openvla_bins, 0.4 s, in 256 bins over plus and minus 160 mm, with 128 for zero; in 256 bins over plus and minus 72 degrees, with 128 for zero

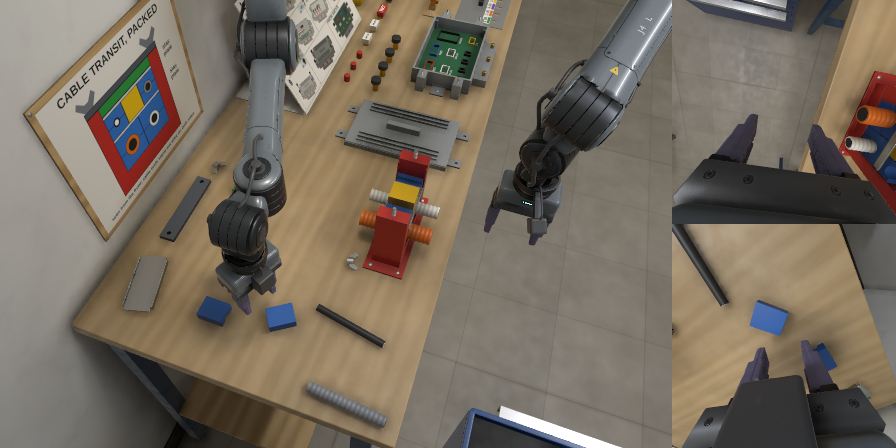R -140 125 924, 0 58 82, -69 59 -42, 47. L 315 9 943, 0 58 82, -94 -28 20, 70. Base. Camera 894, 0 -58 -81

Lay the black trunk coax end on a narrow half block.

128 128 128 128 128 128 127 128 128 128 128 128 128 189 134 138 132
